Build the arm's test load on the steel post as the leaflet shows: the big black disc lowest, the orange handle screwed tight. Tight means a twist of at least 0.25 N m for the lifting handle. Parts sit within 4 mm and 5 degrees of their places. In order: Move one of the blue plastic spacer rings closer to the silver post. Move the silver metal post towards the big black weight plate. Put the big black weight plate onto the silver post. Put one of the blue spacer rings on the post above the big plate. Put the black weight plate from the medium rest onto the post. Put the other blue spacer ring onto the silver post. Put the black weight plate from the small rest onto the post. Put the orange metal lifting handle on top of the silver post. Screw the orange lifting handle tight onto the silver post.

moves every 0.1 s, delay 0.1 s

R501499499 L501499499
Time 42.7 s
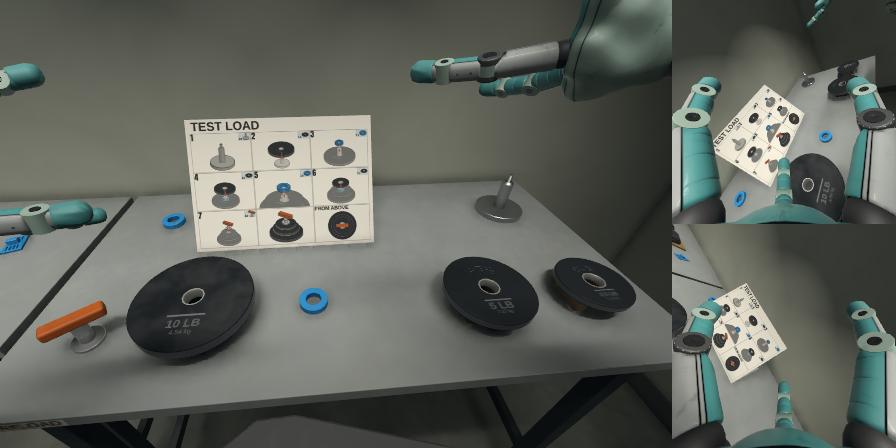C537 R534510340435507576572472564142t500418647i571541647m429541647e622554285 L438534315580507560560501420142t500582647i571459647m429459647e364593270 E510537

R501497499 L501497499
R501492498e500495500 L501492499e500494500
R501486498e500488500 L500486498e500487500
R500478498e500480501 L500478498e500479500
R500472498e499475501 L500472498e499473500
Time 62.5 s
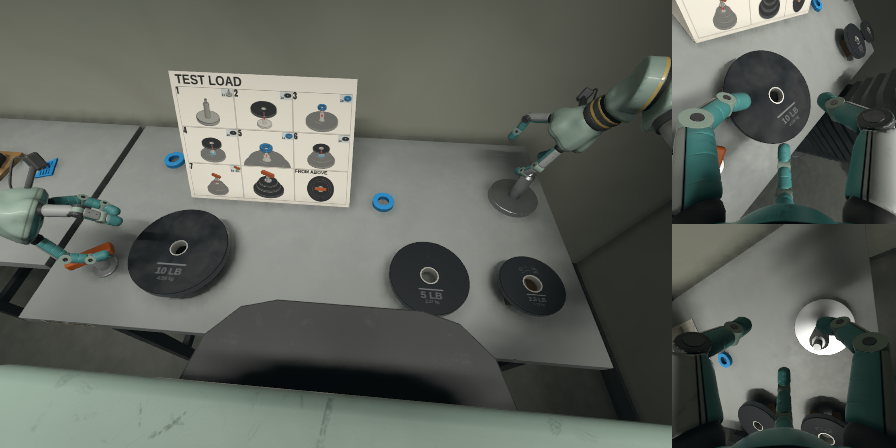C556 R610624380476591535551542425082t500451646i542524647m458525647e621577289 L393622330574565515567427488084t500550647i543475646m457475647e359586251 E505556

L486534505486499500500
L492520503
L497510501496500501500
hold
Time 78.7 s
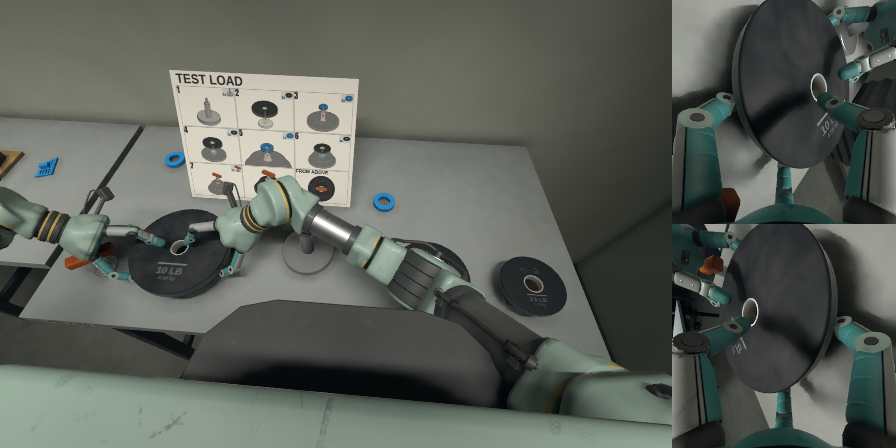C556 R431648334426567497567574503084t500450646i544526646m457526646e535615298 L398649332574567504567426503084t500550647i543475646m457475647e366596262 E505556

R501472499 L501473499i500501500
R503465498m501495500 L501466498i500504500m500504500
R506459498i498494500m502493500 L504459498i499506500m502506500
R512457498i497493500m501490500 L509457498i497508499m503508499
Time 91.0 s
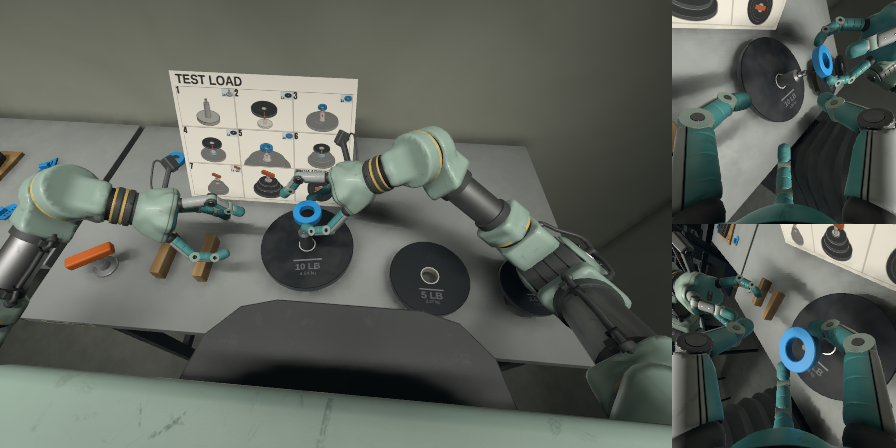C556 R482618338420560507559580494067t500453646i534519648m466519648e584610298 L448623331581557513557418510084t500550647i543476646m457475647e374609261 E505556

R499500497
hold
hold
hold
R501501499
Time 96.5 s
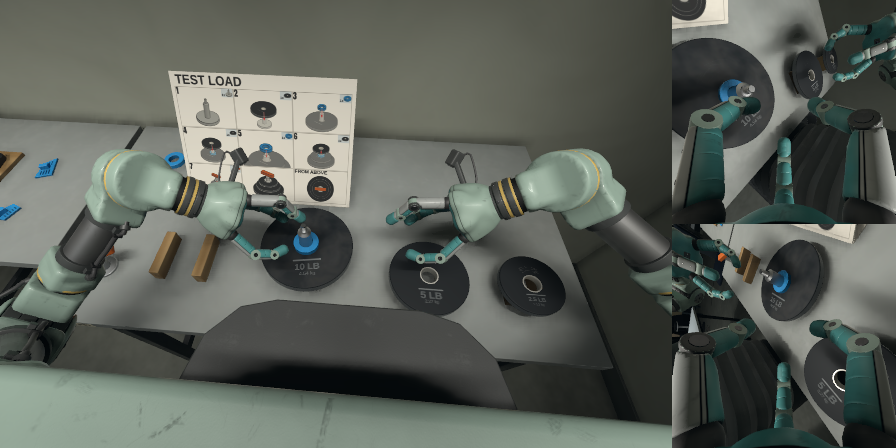C556 R537617322424564507564577494063t500458647i534519647m467519647e626596266 L480617326579562505562421504061t500539647i534481647m467481647e389616282 E505556

R563525483500500498500t500505499i495497499m505497499 L538498493500503502500
R559532484t500503501i503502501m496502501 L538499494500504501500
R555537485500500498500t500502500 L538499493500504501500
R551536486 L537501493500504501500
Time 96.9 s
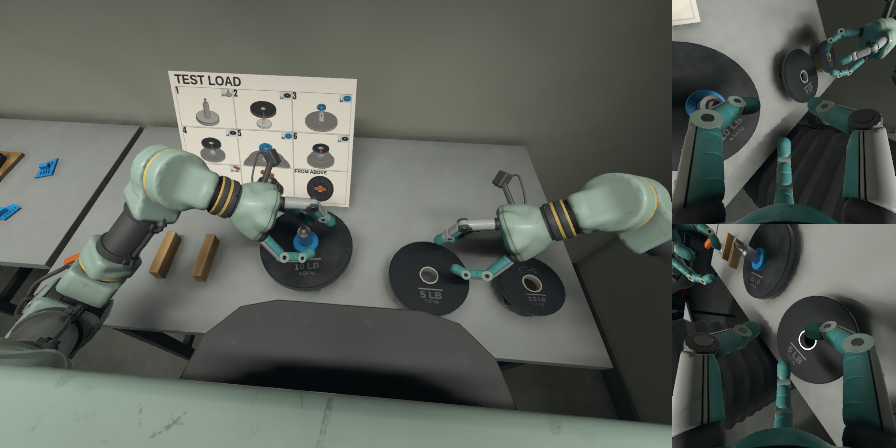C556 R557627317425565507565576494060t500461647i532519647m468519647e634589251 L492616324578563501563422501061t500539647i534481647m467481647e398618290 E505556

R542531487500499498500 L536504493500504502500
R532524490 L534508494
R519514494 L532514494500503501500e529510508
L530519495500503501500e527513503
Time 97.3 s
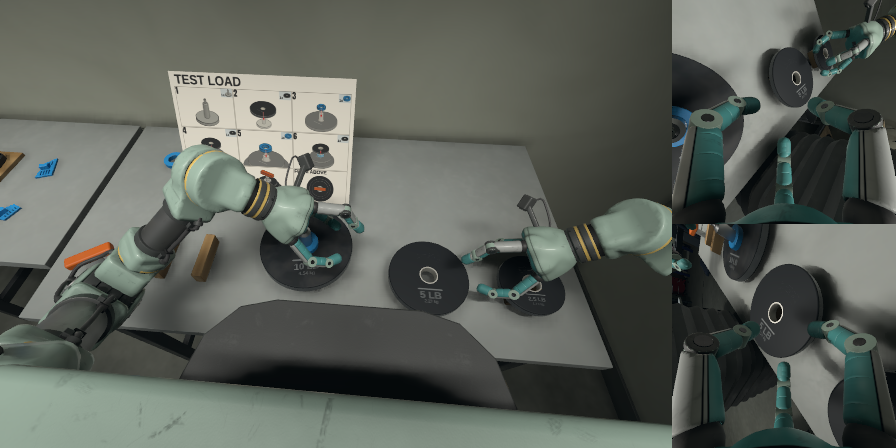C556 R569636314425566507566575494062t500461646i533519647m466519647e637586244 L504619322576565498565424499061t500539647i534481647m467481647e407620295 E505556

L529522494500503501500e526513500
R499499498 L528523494501503501500e525512499
L528524494501503501500
L528524495
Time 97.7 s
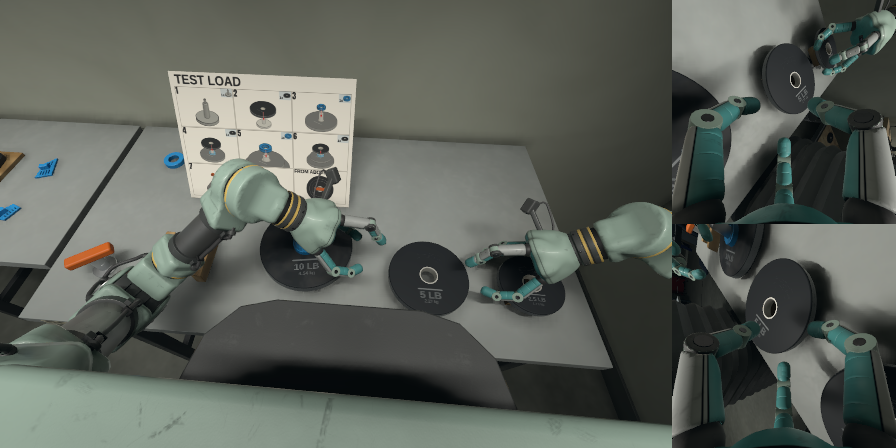C556 R570637313426567507566575494062t500461646i533519647m466519647e637586244 L514627320575566496565424496061t500539647i534481647m467481647e416624294 E505556

L527523495500502501500
L525521495500502501500
L521517496500502501500
L515513496500502501500
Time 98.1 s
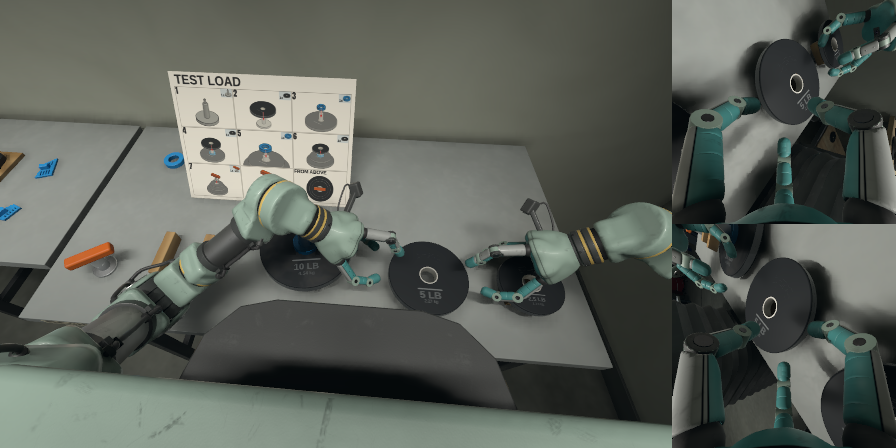C556 R570637313426567507566575494062t500461646i533519647m466519647e637586244 L523635318574567494566425495061t500539647i534481647m467481647e422627294 E505556

L509507497
hold
hold
L499499499
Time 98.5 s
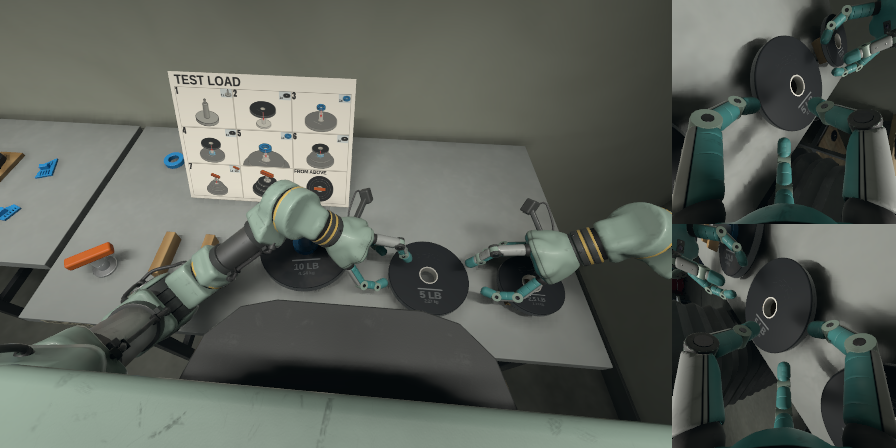C556 R570637313426567507566575494062t500461646i533519647m466519647e637586244 L525637318574567493567426494061t500539647i534481647m467481647e424627294 E505556

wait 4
R498499499 L498499500
R497499499 L497499500
hold
hold
hold
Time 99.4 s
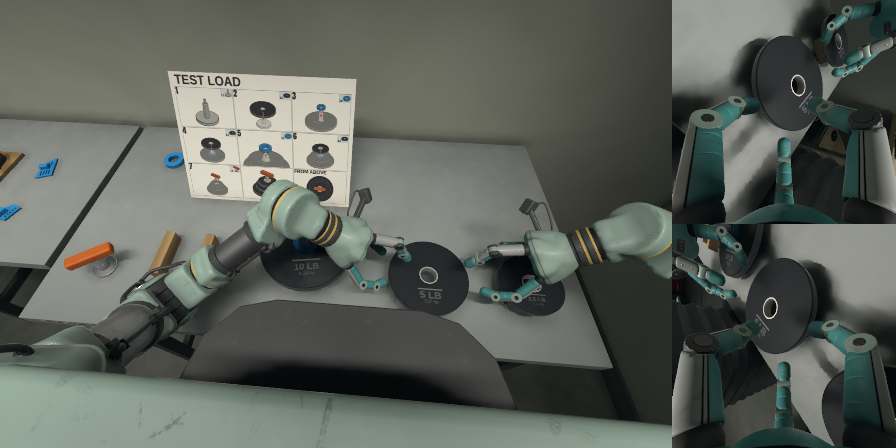C556 R569637313426567507566575494062t500461646i533519647m466519647e637586244 L525637318574567493567426494061t500539647i534481647m467481647e424627294 E505556

hold
R499504499 L500504499
R498510499 L500510499
R497519499 L501519498
R496525499 L501525498
R495528500 L503528498e504511484
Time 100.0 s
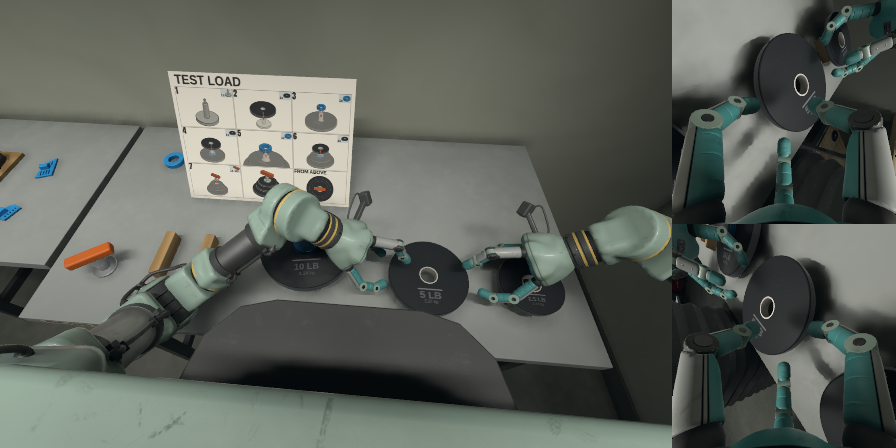C556 R569641313426566507566575494062t500461646i533519647m466519647e635589244 L525641318574567493567426494061t500539647i534481647m467481647e424629291 E505556

R493526500 L504527498
R490521500 L508520498501500500500
R487514500 L511513498
R484507500 L514506497
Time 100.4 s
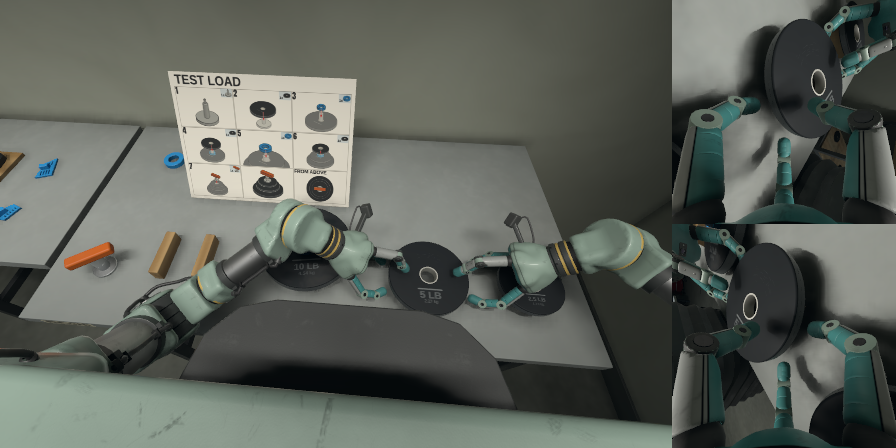C556 R567650314425566507566575494062t500461646i533519647m466519647e633594245 L527649317574567493567426494061t500539647i534481647m467481647e426632287 E505556

R483501501 L515502498
R484499500e494510504 L513500498
R488498500 L511498499
R492495499 L506495499
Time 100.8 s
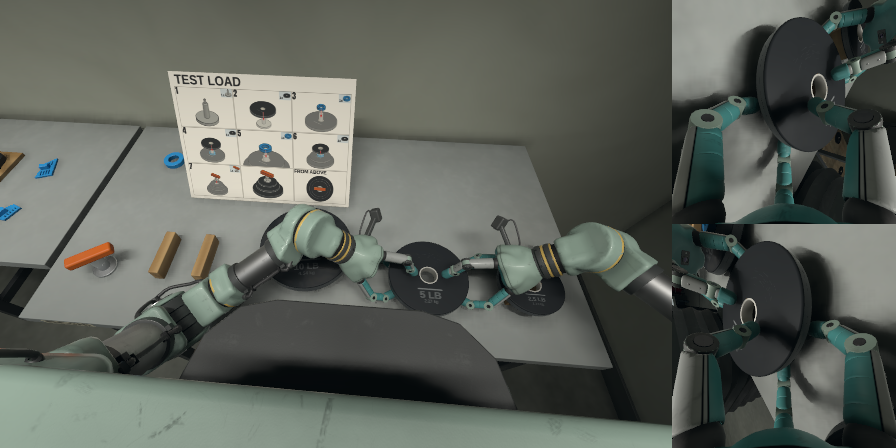C556 R562651314426567507566575494062t500461646i533519647m466519647e631596246 L531651317574567493567426493061t500539647i534481647m467481647e430632288 E505556

R496490499 L503490498
R498484499 L500484498
R499479499 L499479499
R498474500 L498474499
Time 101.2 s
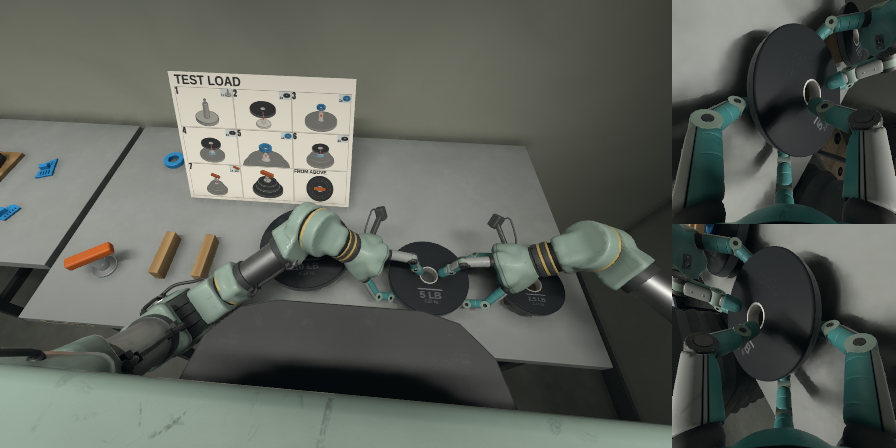C556 R560648314426567507566575494063t500461646i534521647m466521647e632596246 L533648317574567493567426494063t500539647i534478647m467479647e431632289 E505556

R498467500 L497467500
R494463501i499495499m501494499 L492463500i499505499m500505499e499489516
R488461502i499494498 L486462502i499506499m501506499
R481459504i499493498m502493498 L478459505i499507499m501507499
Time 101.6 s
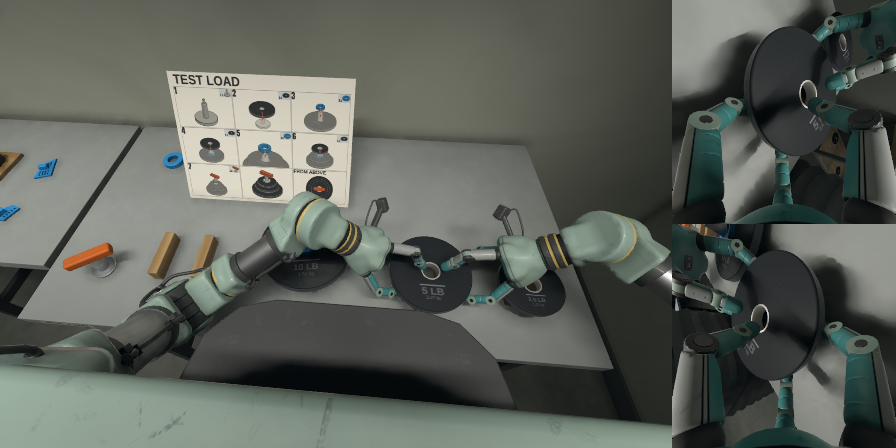C556 R559640314425566507566575494066t500461646i534524647m465524647e633593247 L532640317574567493567426494066t500539647i534476647m466476647e430629293 E505556

R474457507i499492498m502492498 L472457507i499508499m501508499
R469455509m502491498 L467455509i499509499
R465455510i500492498m501491498 L463455509m501508498
R462457510i500492499 L460458510i499509498m501508498e475477518
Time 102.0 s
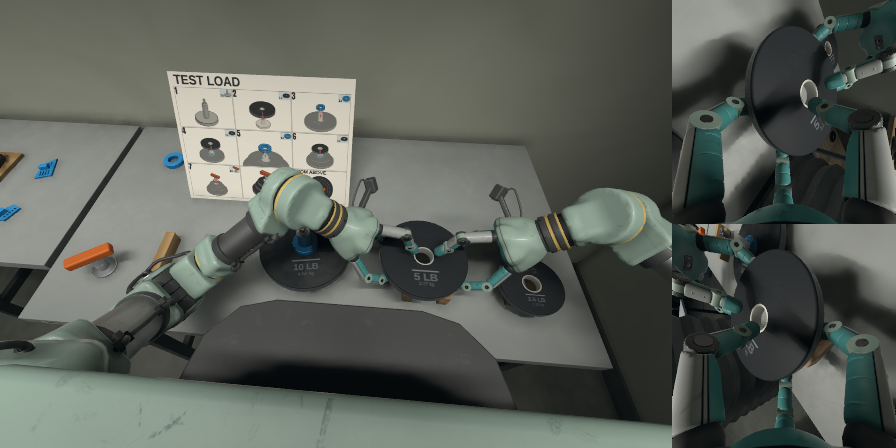C556 R551627317425566507566575494064t500461646i534522646m466522646e631592255 L524627319574567493567426494064t500539647i534478647m466478647e424622300 E505556

R460462511i500492499m501491499 L458463511m500508498
R456470512m501492499 L455471512
R453478513i500493499 L452478513i498507499m500507499
R449487514 L448487514
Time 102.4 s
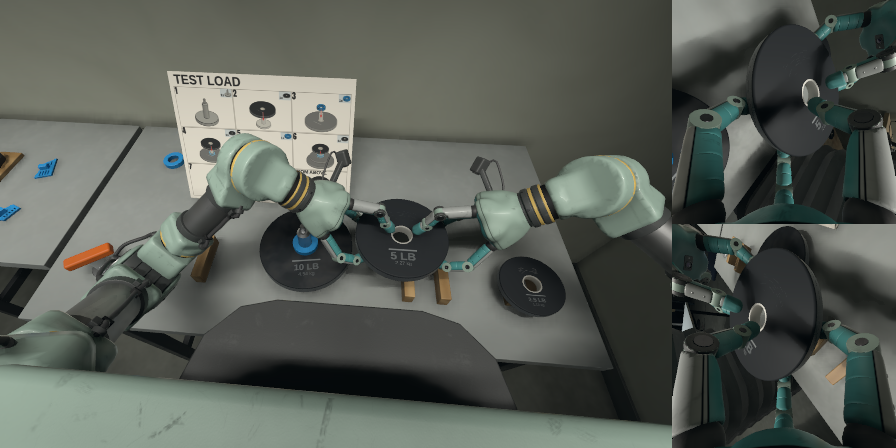C556 R538616321425566507566575494062t500461646i534520646m466520646e625595268 L511616324574567493567426494062t500539647i534480646m466481646e413616302 E505556

R447492515 L446492515e461486490
R446497515 L445498515i499507499
R446501515 L446501515
R447506515i500493500m502493500e456516536 L447507515
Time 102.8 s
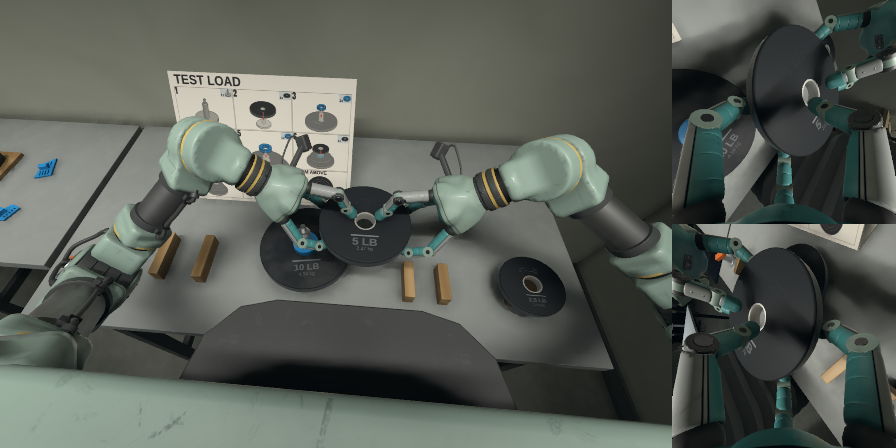C556 R521615327425566506566575494062t500461646i534519646m466520646e614600281 L494615329574567493566425494062t500539647i534480646m466481646e400612297 E505556

R448509515e455516532 L448510514
R452512513 L451514513
R456513512i499493499 L456514512
R465511509 L465513509i499508499
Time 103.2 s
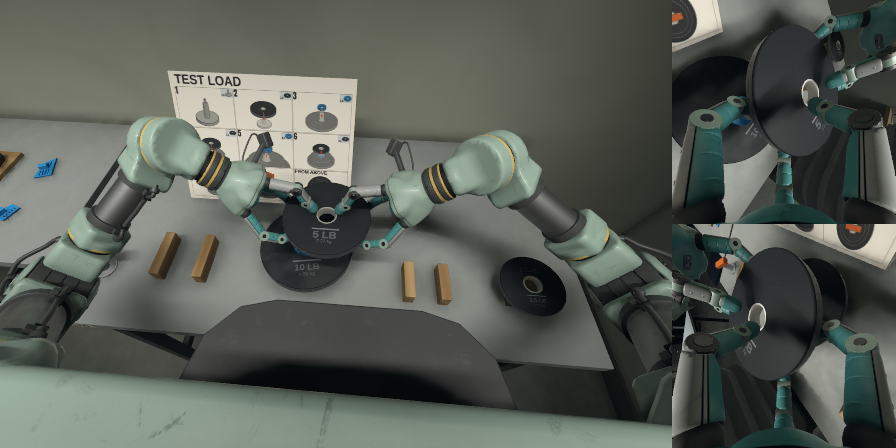C556 R507619332426566506566575494062t500461646i534520647m466520647e603604289 L479618334574567493566425494062t500539647i534480646m466481646e392610292 E505556

R473509507 L473509507
R485504503 L485504503m501506500
hold
hold
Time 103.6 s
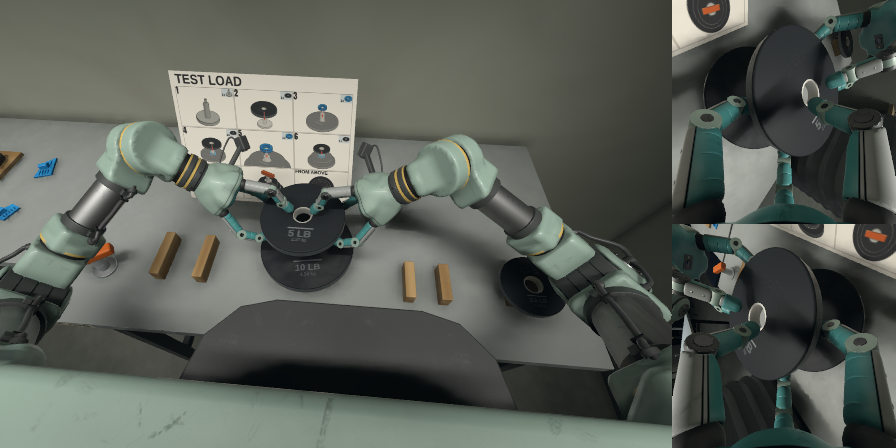C556 R496623335426567506566575494062t500461646i534519647m466520647e595607293 L469623337574566493566425494062t500539647i534480646m466481646e386607287 E505556

R501496498m501492498 Lm501506499
hold
L501497498
hold
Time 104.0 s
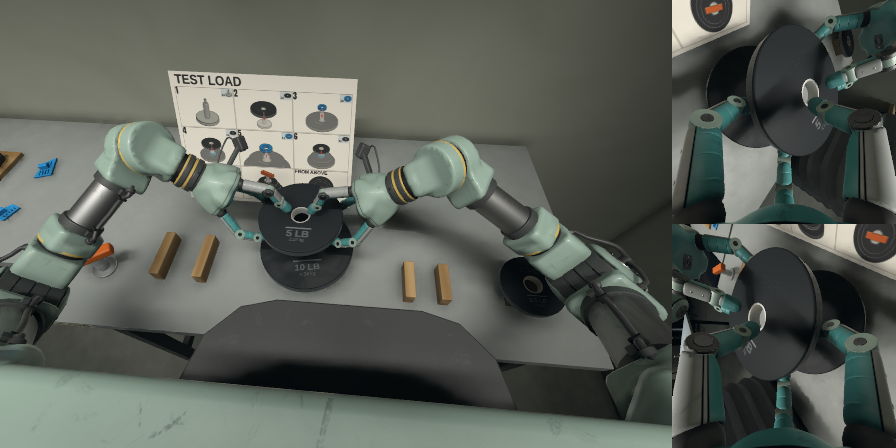C556 R496624335426566507566575494062t500461646i534519647m466520647e594608293 L468623338574567493566425494062t500539647i534480646m466481647e386607287 E505556

R501497498i498494499 L501498497
R502499497 L502500497
R503503497 L503503497
R503507497 L503507497e506506500
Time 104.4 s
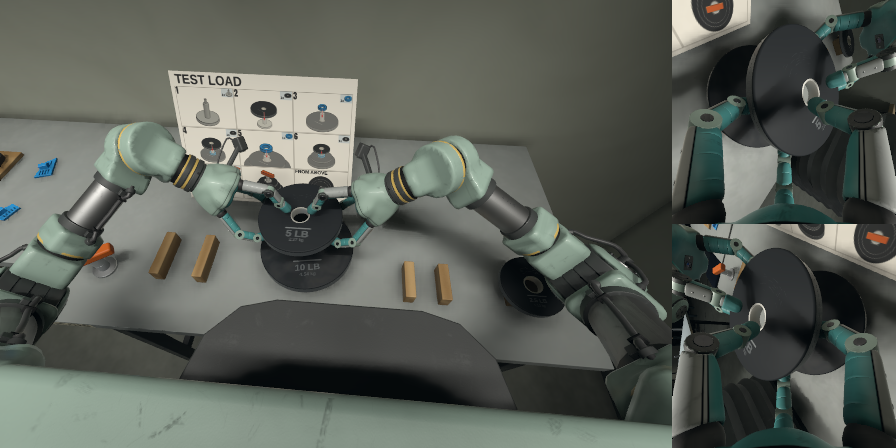C556 R496624335426566507566575494062t500461646i534519647m466519646e595608293 L468624338574567493566425494062t500539647i534480646m466481647e386608287 E505556

R502510498m502493499 L503511497
R501513498i499494498 L502513498
R501515498 L501515498
R501516498 L501516498m501505498
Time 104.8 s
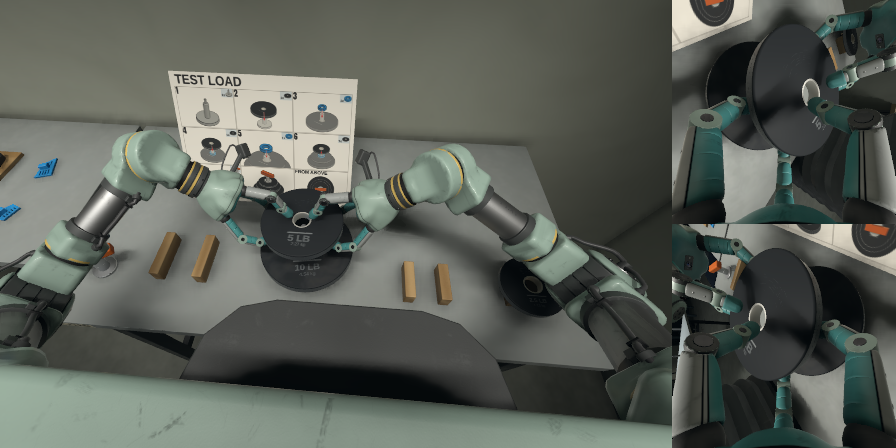C556 R496629335426566507566575494062t500461646i534519646m466519646e594610291 L469629337574567493566425494062t500539647i534480646m466481647e387610285 E505556

R501516498 L501517498i498508500
R501517499i499494499 L501517498
R501519498 L501519498m501506499
R501520498 L501521497i498508499
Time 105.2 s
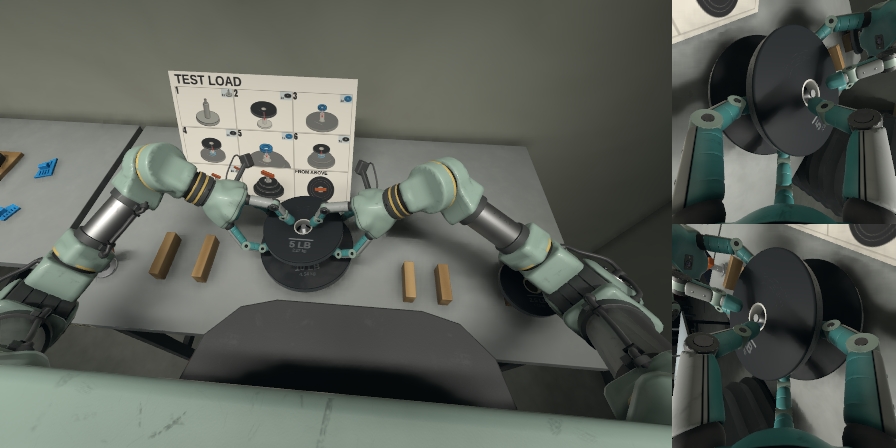C556 R496636335426566506566575494062t500461646i534519646m466519646e594613288 L469636338574567493566425494062t500539647i534480647m466480646e388612283 E505556

R501519498 L501519498
R501516498i499494500 L501516497i498508498
R501511499 L501511498
R501506498 L501507498
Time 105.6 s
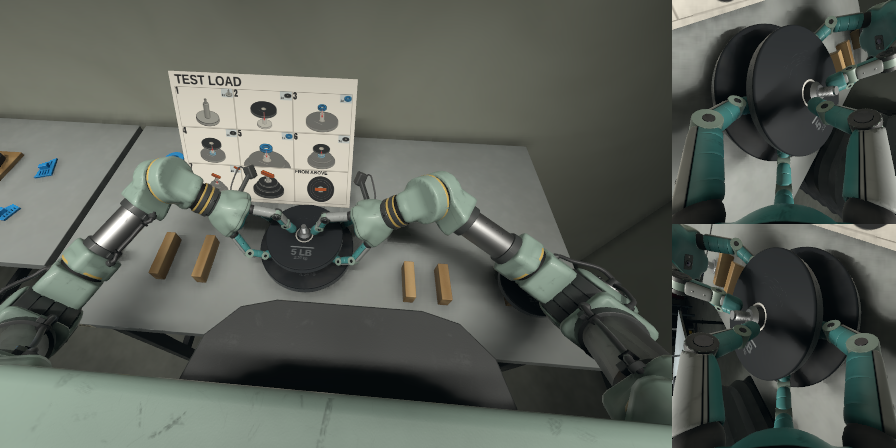C556 R496643335426566507566575494062t500461646i534520646m466519646e593616286 L469643338574566493566425494062t500539647i534480647m466480646e389614281 E505556

R501501498
hold
Li498506499
R500499499 L502498498m501504500
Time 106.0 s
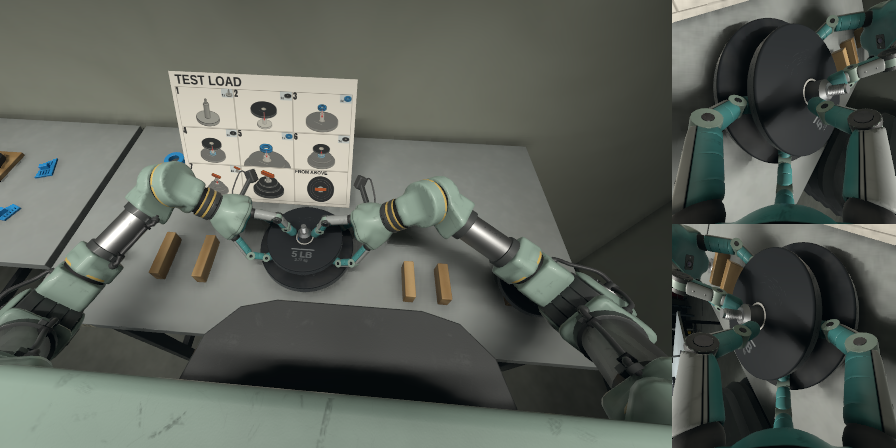C556 R496644335426566507566575494061t500461646i534518646m466518646e593616286 L469644338574567493566425494061t500539647i534482646m466482646e389615282 E505556

Rm502495499 Li498505499
hold
R501498498t500501500i498499500m502499500 L501498498t500506500i504501500m495499501
R504498498t500506499i491496498m509496498 L498498498t500508500i506499500m492497501
R508498498t500514497i483491495m518492495 L495498499i508498500m490496501
R513498497t500518495i475487491m525487491 L489498499i508498500m489496501
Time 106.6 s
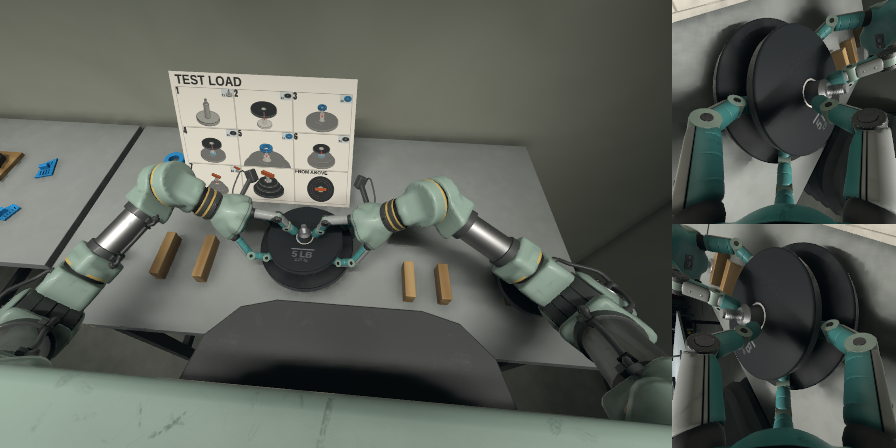C556 R497644335425566507566575494055t500467645i532517646m468517646e594616286 L469644338575566493566425493066t500546647i535481646m466482646e389615282 E505556

R519496497t500497501i499501500m501501500e511498494 L482497501500499501500i509497500m487494501e494496497
R526491495500501500500m494503502 L474496502500497501500i509496500m487493500
R535488493t500489503i509504502m490505502 L466495505500493501500i507495500m490492500
R544485489500502500500t500496501i507502501m493502501 L459494509500489501500i501497500m494494499
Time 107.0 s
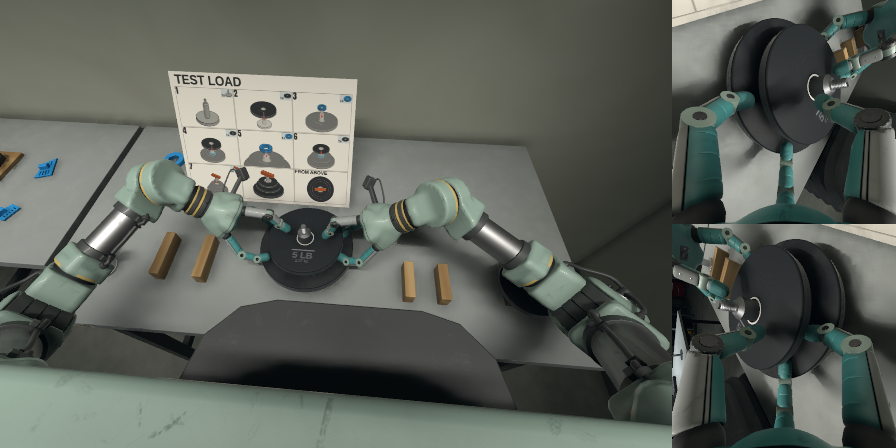C556 R502643334425566507566575494053t500466646i529518646m471518646e596616284 L463643339575566494566425495080t500547647i543479646m456479647e387614280 E505556

R552484487500503501500i502500500m498500500 L453493515501485500500i497499500m498495499
R559480486500503502500m501499500 L447491519501481499500m504500500
R563477484500503502500i498499500 L442490522501478499500m506502500e483492478
R565476483500503502500t500501500 L440489522501476499500m506503500e485493478
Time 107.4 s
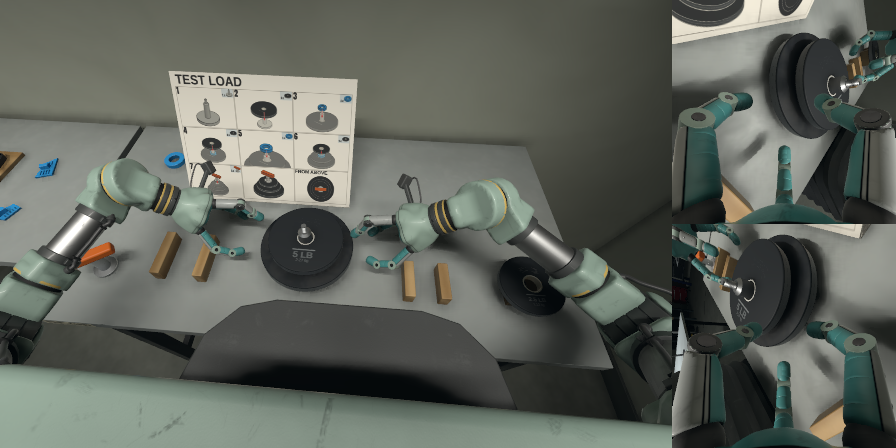C556 R519638331425565510565576492058t500463647i532519647m468519647e609611276 L447642345575566508566425506082t500547647i542477646m454474646e380610275 E505556

R566478482500503503500 L439488523501475499500i499500500m504502500e487494480
R567483481500503503500 L439489523501475499500e488494483
R568488481500503503500 L438489523501475499500e490494486
R569493482500503503500 L438489523501476499500e492495489
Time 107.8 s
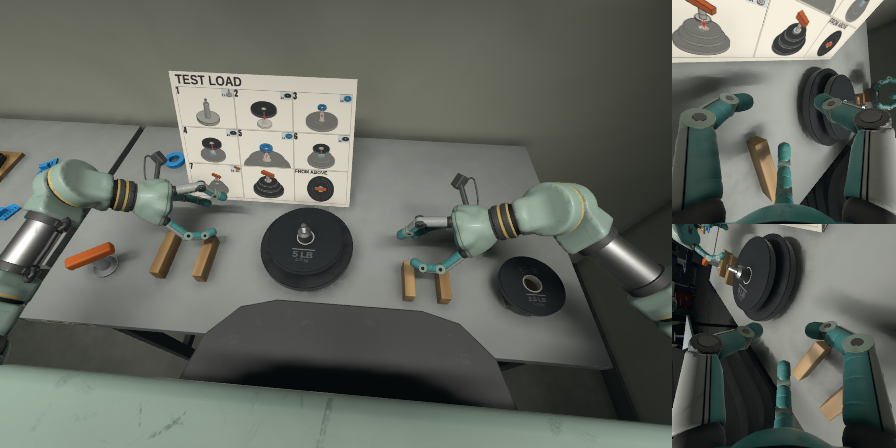C556 R543631325423563513562578490056t500464647i531518647m468518647e627599258 L425638355570565531560424525078t500547647i541477646m459477646e374607267 E505556

R569496482500504503500 L439488523501475499500e494495492
R570499482500504503500 L439488524501475499500e496496495
R570499481501504503500 L439488524501475499500e497496498
R570499482501503502500 L439489524502476500500e498496501
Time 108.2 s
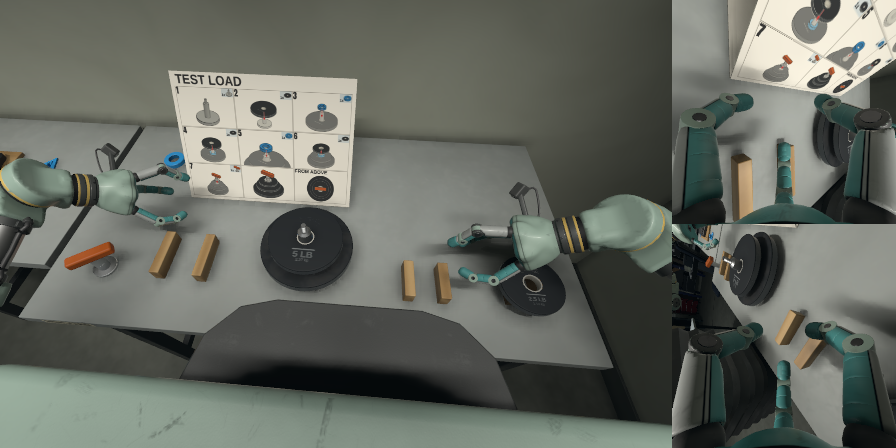C556 R563630320422560516559580488056t500464647i531518647m468518647e635591247 L407635363561563548551423538078t500547647i541477646m459477646e372606265 E505556

R570499482501503502500 L441490525501476500500e499497505
R569499482500503502500 L445491527501475499500
R569501481500503503500 L453495532501475499500
R569503482501504503500 L465501539501475499500
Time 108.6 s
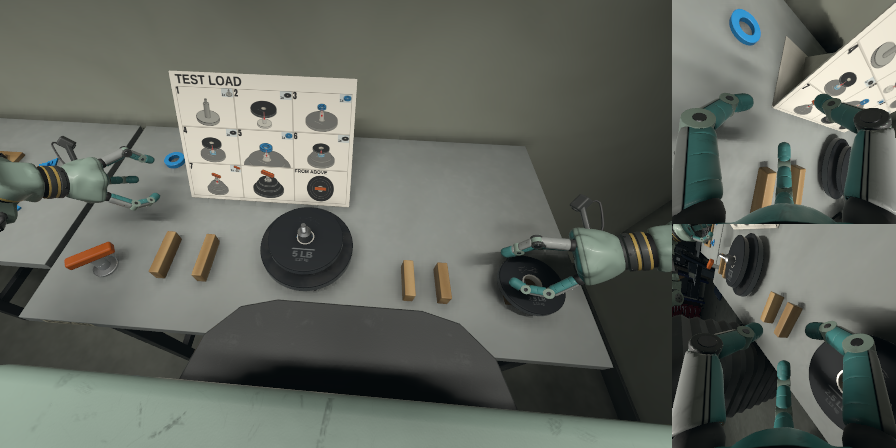C556 R589630313421558520556582486056t500464647i531518647m468518647e641575234 L385631374544562565536422551078t500547647i541477646m459477646e372604267 E505556

R567506482501503503500 L479508546501476499500
R562510483501503502500 L492516554501476499500
R554513485500502502500 L502520559502476500500e539518547
R543515487500502502500 L507521559502477500500e544517550
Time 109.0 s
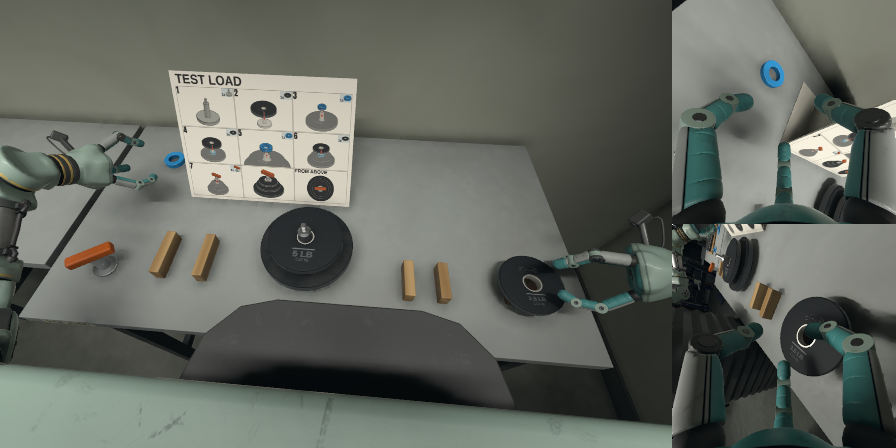C556 R607632308420555523553583485056t500464647i531518647m468518647e642570232 L379635388528561574522421557078t500547647i541477646m459477646e377607275 E505556

R530513491 L509519554502479500500e544513548
R516508494 L507515544501483500500e538507541
R506503496 L506511532501488500500
L503506518500493500500
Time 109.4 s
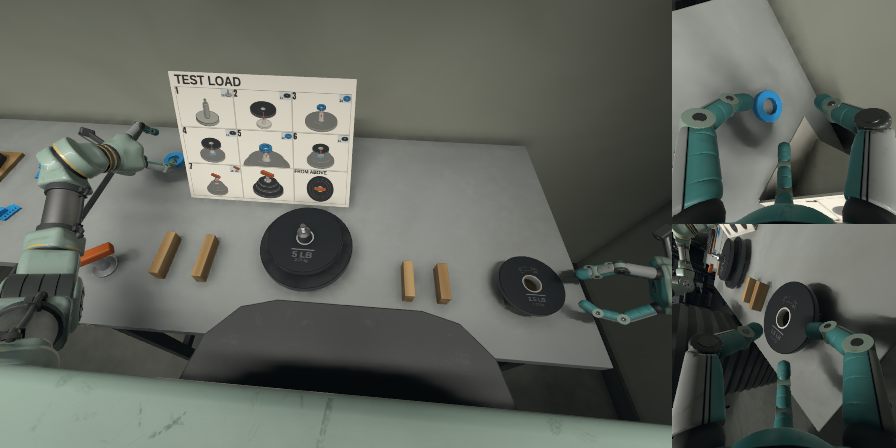C556 R617637305419554525551584484056t500464647i531518647m468518647e641574231 L381642407510560579507420560078t500547647i541477646m459477646e392611291 E505556

R499499498
hold
hold
hold
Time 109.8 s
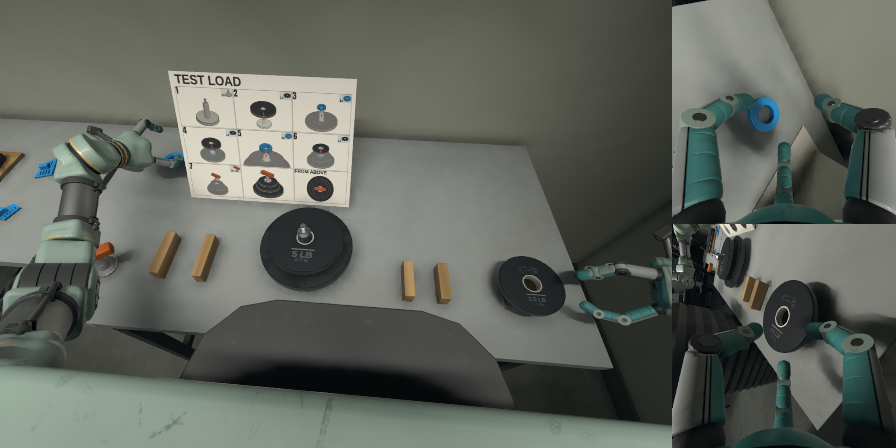C556 R617637305420554524552584484056t500464647i531518647m468518647e641574232 L382643409508560579506420560078t500547647i541477646m459477646e394611294 E505556

hold
L500501501
L500504502
L501508505
L501511506
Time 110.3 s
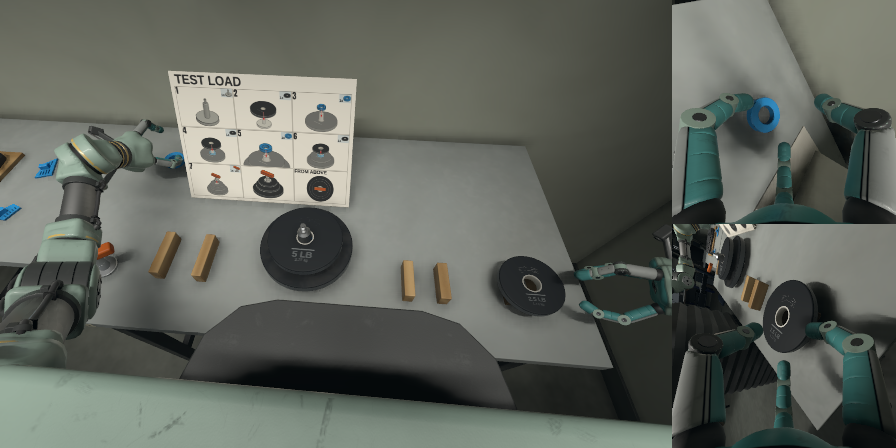C556 R617637305420554524552584484056t500464647i531518647m468518647e641574232 L382644410508560579506420560078t500547647i541477646m459477646e395611295 E505556

L502513508
L502514508
L501514509
L501514508
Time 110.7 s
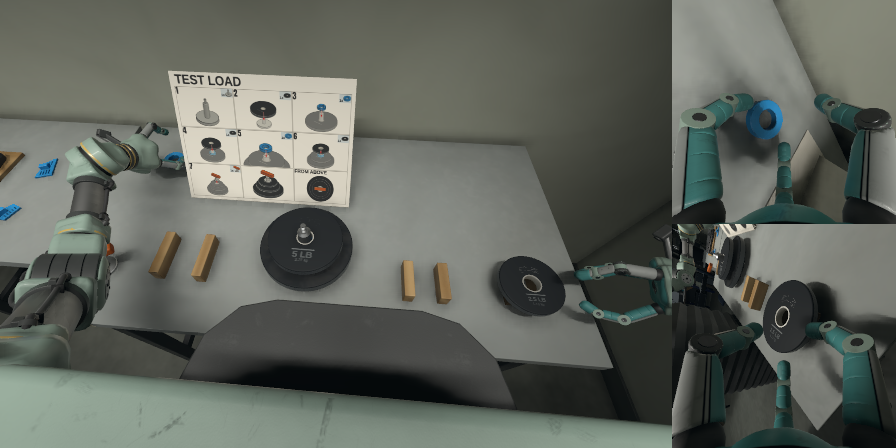C556 R617637305420554524552584484056t500464647i531518647m468518647e641574232 L382648412508560579506420560078t500547647i541477646m459477646e397611297 E505556

L501512507
L501509505500499501500
hold
hold
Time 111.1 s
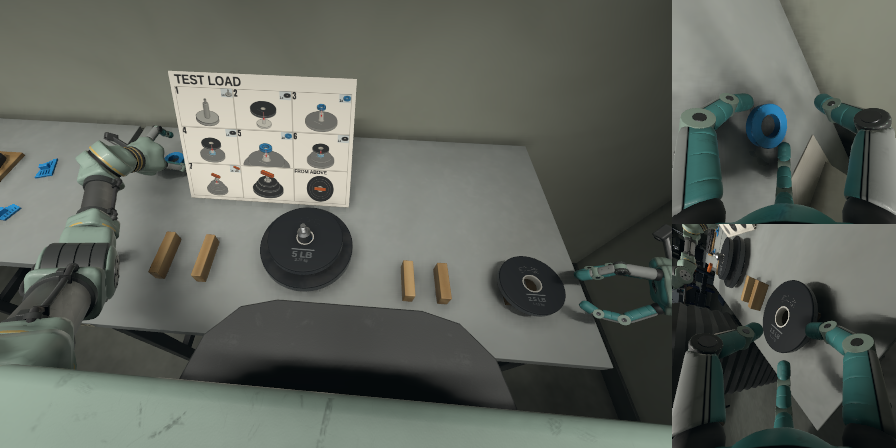C556 R617637305420554524552584484056t500464647i531518647m468518647e641574231 L383652415507560580506420560078t500547647i541477646m459477646e400609301 E505556

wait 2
Lm500499500
L500500499
Lm500498501
hold
L500500498
R499498499 Lm499497500
hold
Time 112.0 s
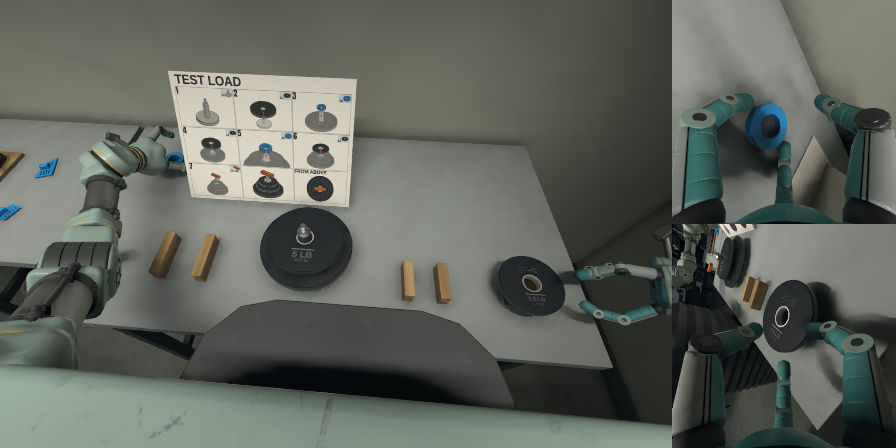C556 R617637305420554524552584484056t500464647i531518647m468518647e641574232 L383653415507560580506420560077t500547647i541477646m460478647e401609301 E505556

L499500499
Li490505500m509504500
Li490505501m510505501
Li492504501
Lm506503501
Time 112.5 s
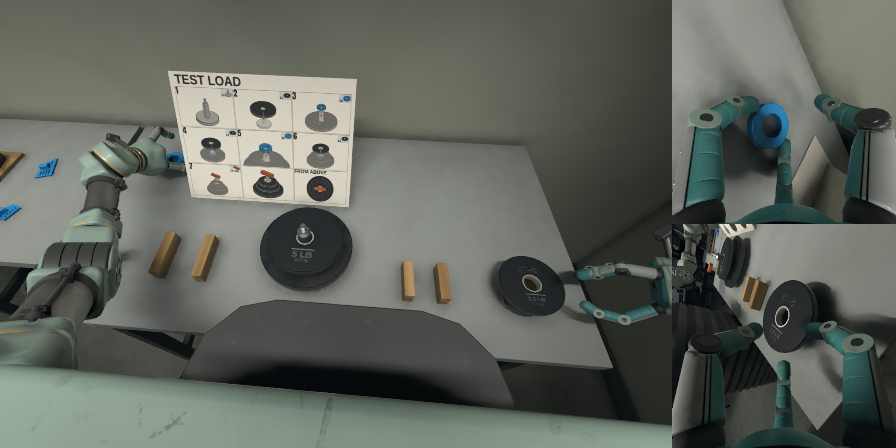C556 R617637305420554524552584484056t500464647i531518647m468518647e641574232 L383653415507560579506420560067t500547647i535481647m466482648e401609301 E505556

Lm505501500
Li496500500
hold
Li495501499
hold
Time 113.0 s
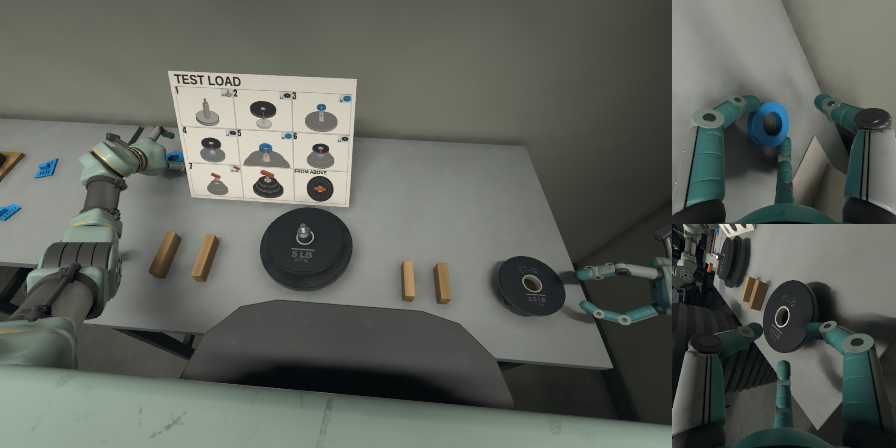C556 R617637305420554524552584484056t500464647i531518647m468518647e641574232 L383653415507560579506420560067t500547647i535481648m467482648e401609301 E505556

Lm504500499
hold
hold
hold
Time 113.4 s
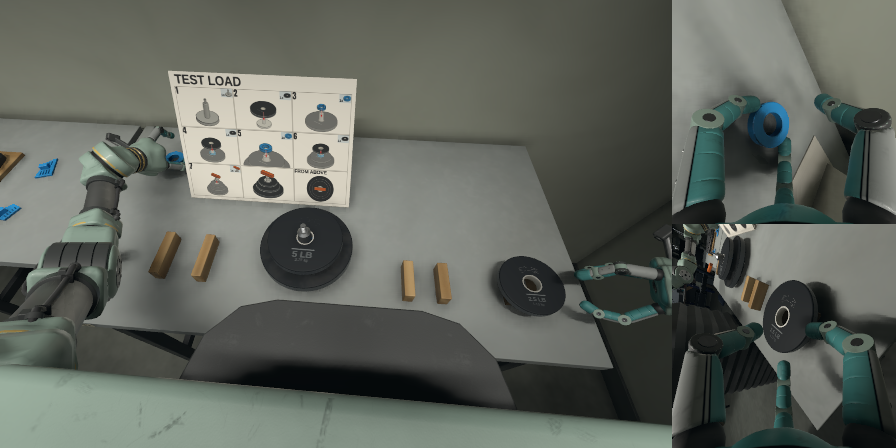C556 R617637305420554524552584484056t500464647i531518647m468518647e641574232 L383653415507560579506420560067t500547647i535481648m466482648e401609301 E505556

hold
hold
L500498498
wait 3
L500495499
L499491498
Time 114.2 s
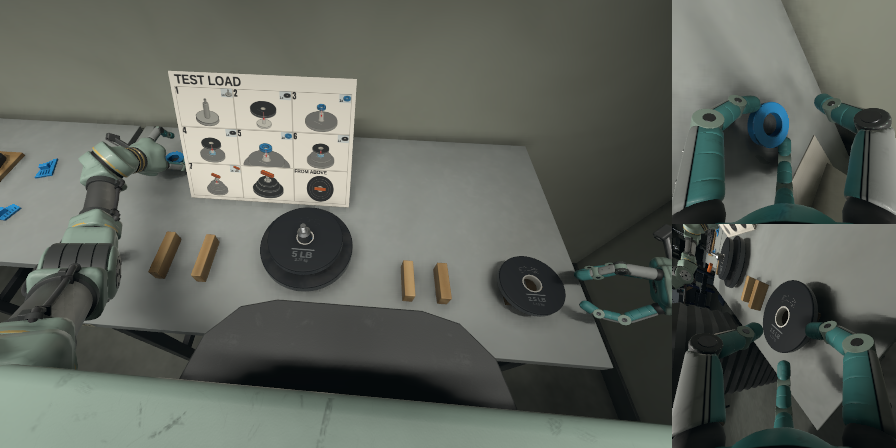C556 R617637305420554524552584484056t500464647i531518647m468518647e641574232 L383653415507560579506420560067t500547647i535481648m466482648e400610301 E505556

L499483493501502500500
L498477486500503500500
L497469476500506500500
L495463466500508500500
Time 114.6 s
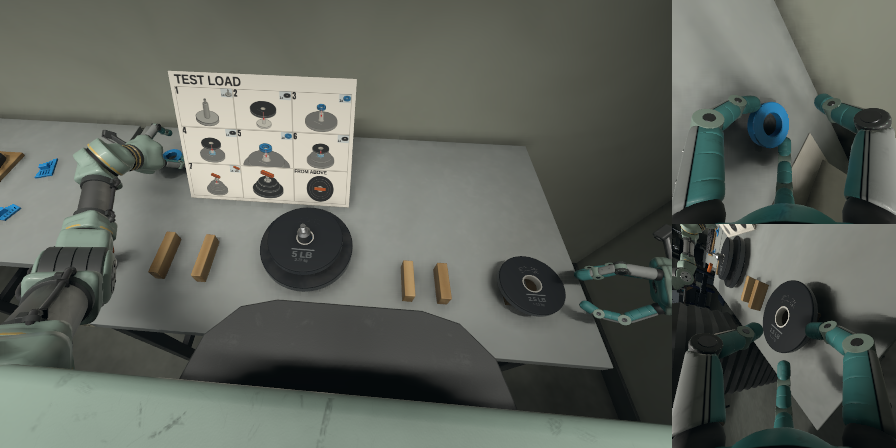C556 R617637305420554524552584484056t500464647i531518647m468518647e641574231 L383648412508560580507420560067t500547647i535481648m466482648e396610296 E505556

L494459458500510499500e465499462
L494456452500511499500
L495455449500512499500
L495454448500513500500
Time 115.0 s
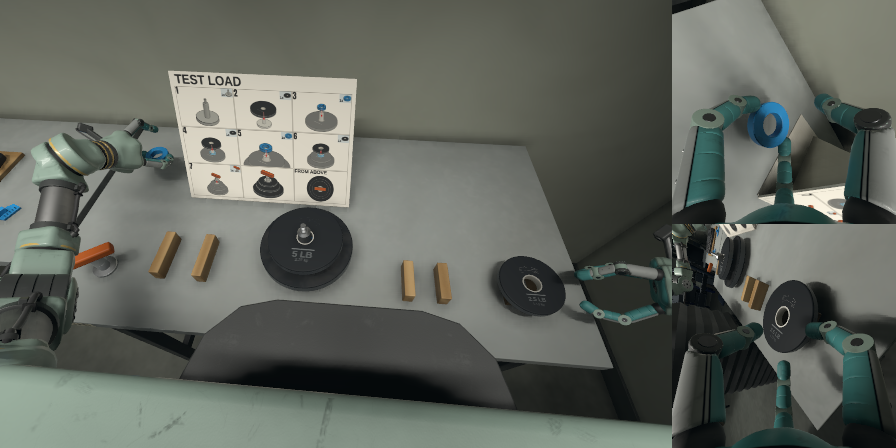C556 R617637305420554524552584484056t500464647i531518647m468518647e641574232 L381637402515560578512420559067t500547647i535481648m466482648e387610287 E505556

L498456448500514500500
L502458450500514500500
L512465454500514500500e477484468
L523472460500514499500
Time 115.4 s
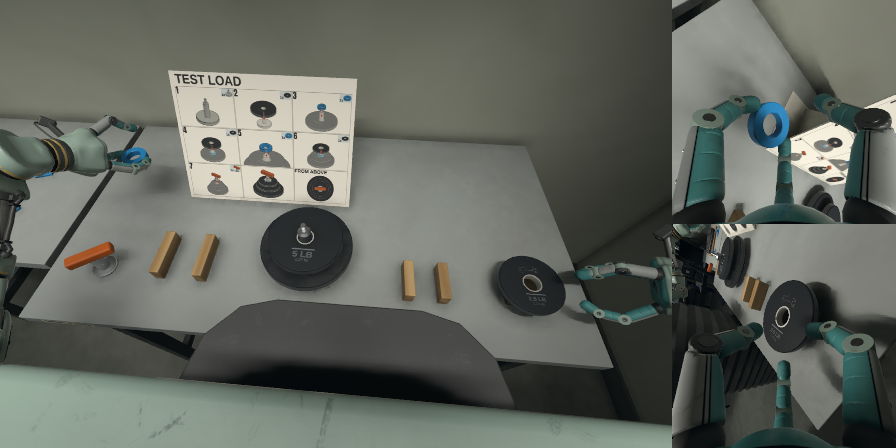C556 R617637305420554524552584484056t500464647i531518647m468518647e641574232 L381623385526560576521420557067t500547647i535481648m466481648e374604273 E505556

L538482466500515499500
L550490471500516499500
L558496474500517500500
L562498476500517500500e504508497
